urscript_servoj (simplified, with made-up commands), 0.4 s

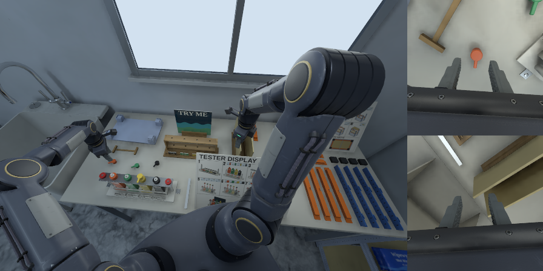R joints -22 15 -51 117 -8 44 -51, 349 -361 212, 0 0 -100, 50 -87 0, 42. L joints 15 69 23 53 -46 65 -73, 642 245 72, 0 0 -100, -100 -3 0, 44. Torso joints 591. Base. Head -25 52. Camera 42 -32 798, 56 -26 -79, -42 -91 0
right: servoj([-0.3829, 0.2704, -0.8895, 2.0389, -0.1445, 0.7733, -0.8975])
right: rq_move(159)
left: servoj([0.2648, 1.2096, 0.3993, 0.9199, -0.8099, 1.1387, -1.2723])
left: rq_move(152)
set_torso([0.591])
set_base([0.000, 0.000, 0.0000])
set_head([-0.4353, 0.9093])

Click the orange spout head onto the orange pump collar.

left: servoj([0.2764, 1.2532, 0.3861, 0.9122, -0.8207, 1.0979, -1.2858])
set_base([0.000, 0.000, 0.0001])
set_head([-0.4332, 0.9086])
